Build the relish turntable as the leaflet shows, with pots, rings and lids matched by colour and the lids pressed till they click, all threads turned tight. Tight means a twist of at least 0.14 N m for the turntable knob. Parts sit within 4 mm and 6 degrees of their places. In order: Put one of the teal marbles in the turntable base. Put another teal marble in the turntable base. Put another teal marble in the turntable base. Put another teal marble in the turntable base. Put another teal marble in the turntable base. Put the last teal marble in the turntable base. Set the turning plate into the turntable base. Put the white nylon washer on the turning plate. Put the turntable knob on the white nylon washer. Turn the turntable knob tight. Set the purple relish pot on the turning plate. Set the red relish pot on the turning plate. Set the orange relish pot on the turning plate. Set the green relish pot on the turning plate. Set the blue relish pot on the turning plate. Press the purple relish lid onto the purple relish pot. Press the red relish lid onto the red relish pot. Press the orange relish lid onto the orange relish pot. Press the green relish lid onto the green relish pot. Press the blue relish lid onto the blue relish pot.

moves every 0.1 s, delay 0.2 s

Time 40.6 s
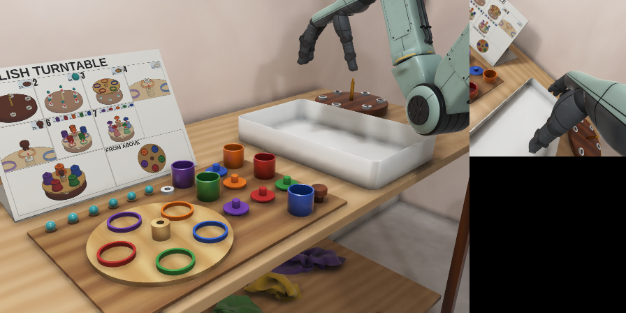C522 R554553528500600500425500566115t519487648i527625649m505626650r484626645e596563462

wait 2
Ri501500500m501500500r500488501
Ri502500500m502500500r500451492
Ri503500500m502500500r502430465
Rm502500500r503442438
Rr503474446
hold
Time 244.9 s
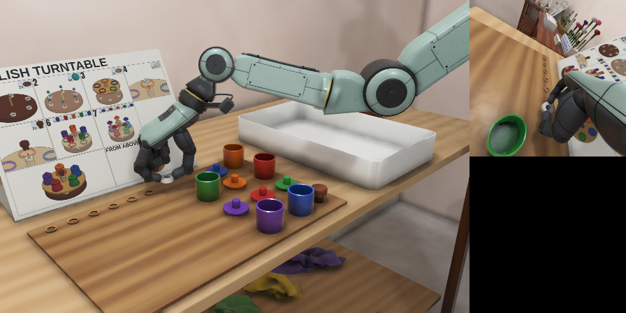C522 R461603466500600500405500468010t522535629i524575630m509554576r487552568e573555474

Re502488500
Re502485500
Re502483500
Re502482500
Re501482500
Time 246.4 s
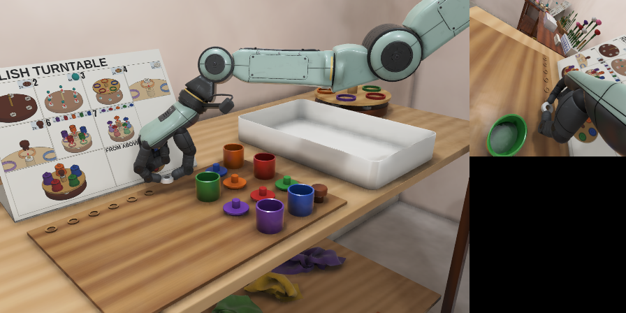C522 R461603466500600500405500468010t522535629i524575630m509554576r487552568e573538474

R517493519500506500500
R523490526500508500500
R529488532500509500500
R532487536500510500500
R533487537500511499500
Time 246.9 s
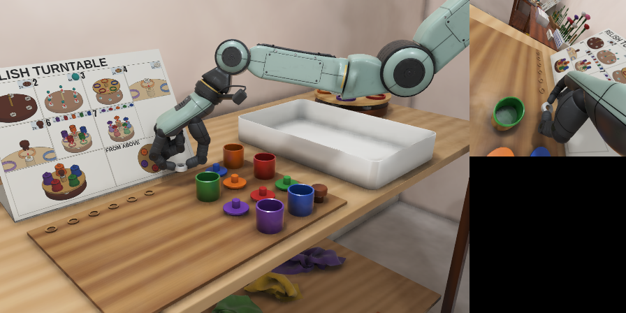C522 R471599478499600500402499480010t522535629i524575630m509554576r487552568e585549477

R533487537500511499500
R534487538500511499500
R534487538500511499500
R533487538500511498500
R533487538500511498500
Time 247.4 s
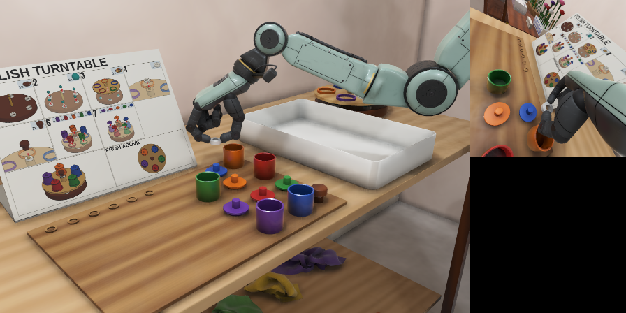C522 R489591499498600500400498501010t522535629i524575630m509554576r487552568e600559482

R533487537500511499500
R533487537501511499500
R533486538501511499500
R533486538500511499500
R533487538500511499500
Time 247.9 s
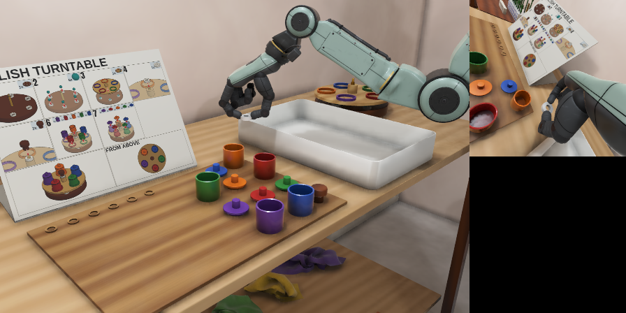C522 R506584517499600500402499520010t522535629i524575630m509554576r487552568e608563485

R533488538500511499500
R533489538500511499500
R534490539500511499500
R534493539500511499500
R534496539500511499500
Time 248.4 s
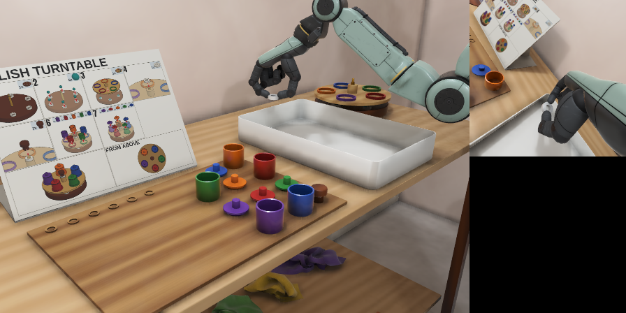C522 R526577540499600500409499542010t522535629i524575630m509554576r487552568e617565491

R534499539501511499500
R534501539501512499500
R534502539500512499500
R534502539500511499500
R534503539501511499500
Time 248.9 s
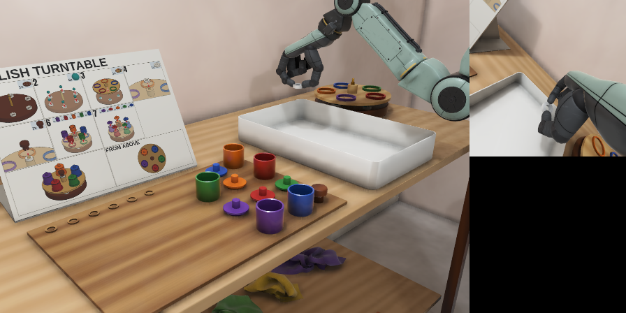C522 R545577562499600499421500561010t522535629i524575630m509554576r487552568e623566496

R534503538501511499500
R534503538500511500500
R534503538500512500500
R534503538501512499500
R534503538501511499500
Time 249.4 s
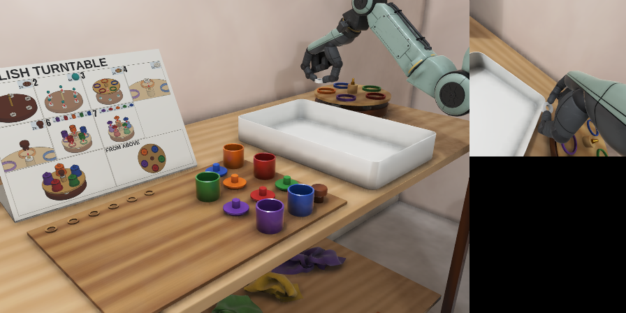C522 R562578582499600499434500575010t522535629i524575630m509554576r487552568e627565501

R534503539501511499500
R534503539501512500500
R534503538501512500500
R534502537501511499500
R532503535500510499500
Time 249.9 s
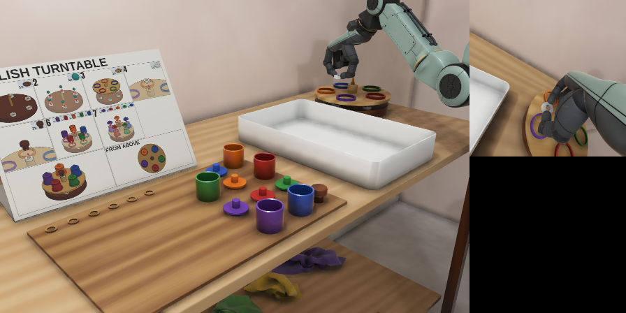C522 R583580606499600500454500589010t522535629i524575630m509554576r487552568e632562511

R528502532501510500500
R520502523501507500500
R512501513501504499500
R505500506
R501500502501501500500
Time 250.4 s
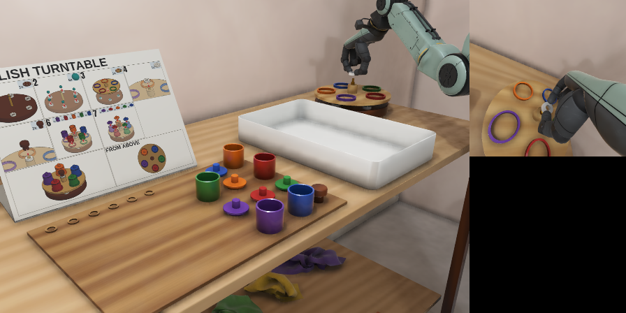C522 R596581620500600499467500595010t522535629i524575630m509554576r487552568e634559518

hold
hold
R500499500t500504499i501493497
hold
hold
